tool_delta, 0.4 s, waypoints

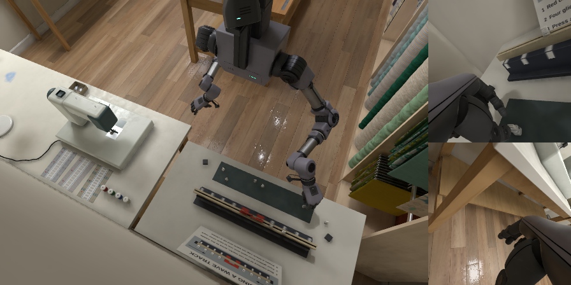R -154 1409 1011, 3 94 33, -94 14 -32, 96, tips 15 -12 123, 26 105 124, 5 106 125, -16 106 122, -40 102 103. L 389 1273 325, 6 99 -12, -32 14 94, 5, tips 15 -32 124, 22 -61 125, 5 -43 74, -11 -40 66, -27 -38 59. Base. Camera 2207, -5 88 47, 100 5 0

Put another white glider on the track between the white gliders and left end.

R500500500t500500500i500500500r500500500 L502504520500500501495t500493500i500506500m500500500r500500500l500500500 B500500500
